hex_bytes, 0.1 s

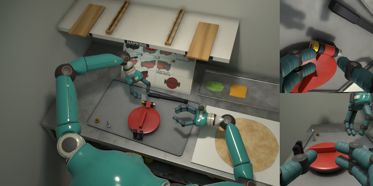R 88 1231 838, -95 10 30, 31 1 95, 25, tips 0 -22 145, 12 20 146, -12 20 146. L -77 1275 1008, 37 89 -28, 93 -32 18, 30, tips 0 24 145, 12 -23 147, -12 -23 147. Base. Camera 1374, -6 78 62, 100 7 0

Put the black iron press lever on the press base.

800800800800800800CBC80080080080080080080080080080C83F83B875842967C3D800800800800800800800800800800800800
